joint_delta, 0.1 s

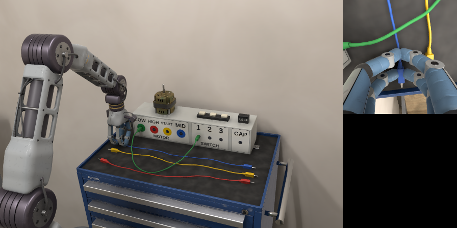R joints -3 26 104 0 50 -171, 816 32 20, -1 0 -100, -99 10 1, 0, tips 19 -3 146, 18 5 147, -18 11 146, -18 -9 146. Torso joints 402. Camera -199 -690 737, 81 39 -44, 40 -91 -6

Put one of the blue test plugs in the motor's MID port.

R502478483500539512500t500536471i500449453m500453461r500547460
